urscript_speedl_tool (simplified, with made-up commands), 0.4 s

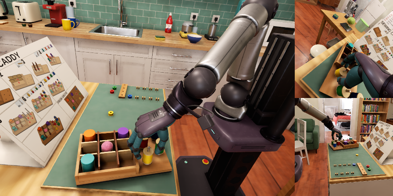R 38 383 338, 0 100 0, -97 0 -23, 40, tips 15 19 124, 24 74 126, 6 73 125, -10 41 61, -21 40 55. Base. Camera 1310, 5 52 85, 100 -10 0

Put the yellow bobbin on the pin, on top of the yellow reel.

speedl(in_tool([-0.016, 0.006, -0.094, 0.00, 0.00, 0.00]), a=5)
rq_move(153)
set_thumb([-0.001, 0.003, 0.000])
set_index([0.000, -0.003, 0.000])
set_middle([0.003, -0.002, 0.000])
set_ring([0.000, 0.000, 0.003])
set_little([-0.001, 0.000, 0.003])
set_base([0.000, 0.000, 0.000])
